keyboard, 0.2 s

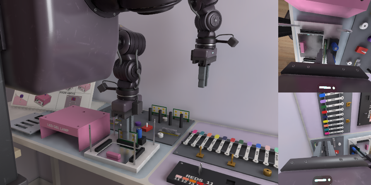R 222 186 801, 0 100 0, -55 0 -84, 18. L -34 329 692, 0 100 0, 46 0 89, 12. Base. Camera 375, 0 27 96, 100 -1 0

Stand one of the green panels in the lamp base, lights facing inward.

L> z3
